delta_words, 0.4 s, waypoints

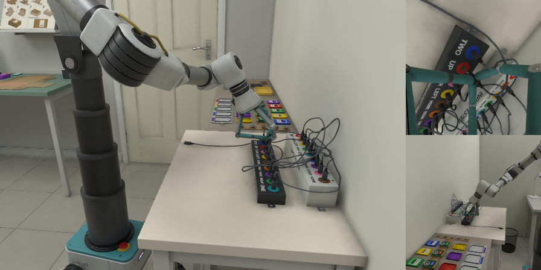R 226 386 865, 51 86 -7, 85 -52 -6, 5, tips 0 -6 162, 10 4 168, -9 3 168. Base. Camera 426, 0 38 93, 100 0 0

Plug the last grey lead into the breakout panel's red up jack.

R left 4 down 9 tipaway 0 close 5t500502500i488495492m513495492 B500500500
